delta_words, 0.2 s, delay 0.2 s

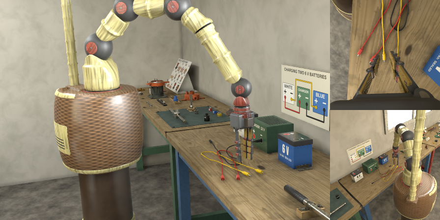R 288 562 1568, 1 100 -2, 85 1 53, 31. Base. Camera 643, -1 22 98, 100 6 0

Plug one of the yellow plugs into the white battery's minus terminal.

R left 2 down 6 near 5 cw 2 B500500500
